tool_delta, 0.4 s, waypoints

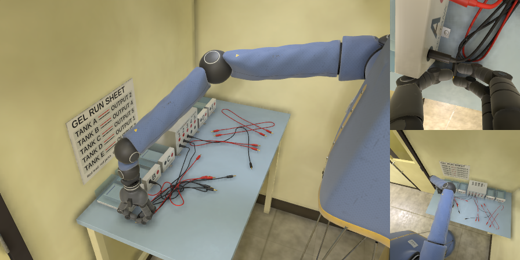R -251 1012 873, 1 100 0, 98 -1 -17, 3, tips 0 -16 158, 15 13 159, -15 6 159. Base. Camera 1016, -1 55 83, 100 2 0

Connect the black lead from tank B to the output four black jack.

R499504500500500500497t500504498i500496498m500497499
